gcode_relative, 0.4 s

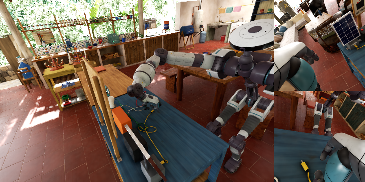R 729 -282 57, -4 -16 -99, -89 45 -3, 19, tips 25 31 134, 26 85 135, 9 55 93. L 657 356 381, 0 0 -100, -100 0 0, 119, tips 21 14 152, 30 -130 154, 6 -130 154. Base. Camera 1157 395 676, -37 -79 -48, -87 48 -11

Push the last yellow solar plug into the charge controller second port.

T1 G91 G1 X-0.4 Y-3.6 Z-7.2 A0.2 B0.4 C-7.0 S12.1
T1 M100 (thumb) -1.1 4.9 -1.0
T1 M100 (index) 0.0 -4.9 0.1
